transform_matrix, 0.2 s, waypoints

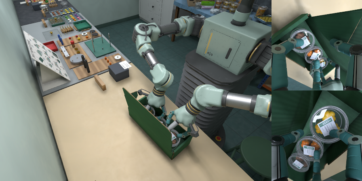R 529 -22 78, 24 1 -97, -97 -5 -24, 70, tips 0 -43 146, 37 22 145, -37 21 145. L 544 133 143, 39 -19 -90, 92 9 38, 71, tips 0 44 146, 38 -22 145, -38 -22 146. Base. Camera 891 365 805, -39 -58 -72, -82 58 -2
right matrix: 0.056 -0.970 0.236 0.529 -0.998 -0.055 0.014 -0.022 -0.001 -0.237 -0.972 0.078; gripper: 0.070; thumb: 0.000 -0.043 0.146; index: 0.037 0.022 0.145; middle: -0.037 0.021 0.145
left matrix: -0.011 0.922 0.387 0.544 0.979 0.090 -0.186 0.133 -0.206 0.377 -0.903 0.143; gripper: 0.071; thumb: 0.000 0.044 0.146; index: 0.038 -0.022 0.145; middle: -0.038 -0.022 0.146
base: 0.000 0.000 0.000

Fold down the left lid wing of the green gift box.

right matrix: 0.055 -0.968 0.243 0.529 -0.998 -0.053 0.015 -0.022 -0.002 -0.244 -0.970 0.069; gripper: 0.075; index: 0.038 0.024 0.146; middle: -0.041 0.024 0.147
left matrix: -0.012 0.922 0.386 0.498 0.979 0.090 -0.185 0.141 -0.206 0.375 -0.904 0.143; gripper: 0.072; thumb: 0.000 0.047 0.146; middle: -0.037 -0.022 0.146
